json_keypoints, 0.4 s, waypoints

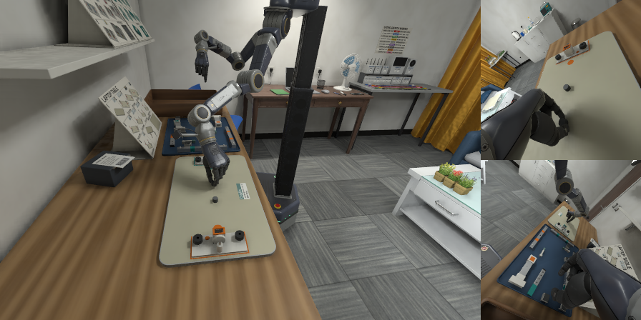R 448 53 1046, 0 1 -100, -25 97 1, 15, tips 15 26 124, 15 68 125, 6 43 74, -10 40 66, -21 39 60. L 268 738 827, 1 1 -100, 70 -72 0, 4, tips 15 -33 124, 16 -60 125, 7 -45 63, -10 -42 56, -22 -42 51. Base. Camera 138 1367 1298, 5 -86 -51, -99 -9 5
{"right": {"points": [448.0, 51.5, 1166.3, 452.1, 36.4, 1046.0, 443.5, 70.1, 1046.6], "thumb": [14.8, 26.0, 124.2], "index": [14.8, 68.2, 125.2], "middle": [6.2, 43.3, 73.8], "ring": [-9.7, 40.0, 65.9], "little": [-20.9, 38.7, 59.7]}, "left": {"points": [266.6, 736.8, 947.1, 276.4, 729.3, 827.2, 259.7, 746.5, 827.1], "thumb": [15.3, -33.3, 123.8], "index": [15.7, -59.7, 124.6], "middle": [6.9, -45.0, 62.9], "ring": [-10.4, -42.0, 56.3], "little": [-21.6, -41.6, 51.2]}, "base": [0.0, 0.0, 0.000]}

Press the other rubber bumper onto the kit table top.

{"right": {"points": [448.5, 52.6, 1166.2, 452.6, 37.3, 1046.0, 443.9, 71.2, 1046.5], "thumb": [14.9, 25.8, 124.3], "index": [14.6, 67.8, 125.1], "middle": [6.3, 43.5, 74.2], "ring": [-9.8, 40.8, 65.2], "little": [-21.1, 39.2, 59.5]}, "left": {"points": [266.4, 737.7, 951.0, 274.9, 731.3, 831.1, 260.9, 745.6, 831.0], "thumb": [16.9, -46.1, 119.5], "index": [17.6, -48.0, 120.5], "middle": [6.9, -45.1, 62.9], "ring": [-10.4, -41.9, 56.6], "little": [-21.2, -41.6, 51.1]}}
